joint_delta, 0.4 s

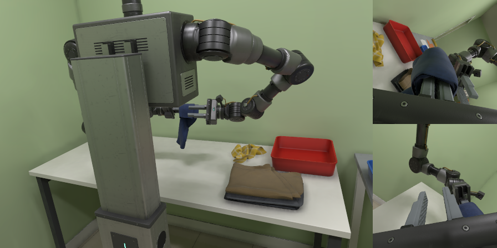R joints 71 40 -132 110 28 37 -171, 344 -51 335, -22 97 5, 70 12 71, 28. L joints 12 18 -18 103 -58 5 75, 457 16 311, 22 -97 -5, -64 -19 74, 4. Torso joints 931. Base. Camera -715 -499 636, 87 39 -30, 39 -92 -8

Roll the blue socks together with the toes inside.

R486512511510503479545540 L497498499496504498494496 B500500500
